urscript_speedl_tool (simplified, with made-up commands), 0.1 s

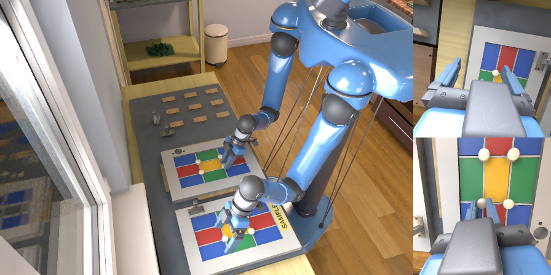R 67 1095 890, -37 91 -19, -45 0 89, 22. L 44 1005 500, -37 89 -27, -29 17 94, 94. Base. Camera 1152, -1 72 69, 100 1 0

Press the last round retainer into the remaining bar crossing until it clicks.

right: speedl(in_tool([-0.011, 0.000, 0.028, 0.00, 0.00, 0.00]), a=5)
right: rq_move(255)
left: speedl(in_tool([0.000, 0.000, 0.000, 0.00, 0.00, 0.00]), a=5)
left: rq_move(0)
set_base([0.000, 0.000, 0.00])
